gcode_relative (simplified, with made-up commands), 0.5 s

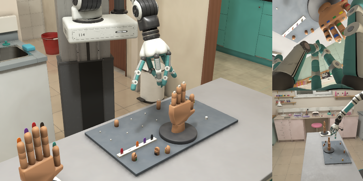R 617 146 231, 34 12 -93, 88 32 36, 0, tips 0 0 143, 95 -31 143, 2 8 150, -9 1 145, -98 -32 141. Base. Camera 1578 -270 685, -86 29 -43, 32 95 1

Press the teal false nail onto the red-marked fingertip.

G91 G1 X-7.6 Y108.3 Z-13.7 A1.5 B-4.1 C-0.3 S40.8
M100 (thumb) -1.0 -0.6 1.7
M100 (middle) 1.3 -0.8 -1.2
M100 (little) 6.4 3.0 3.3
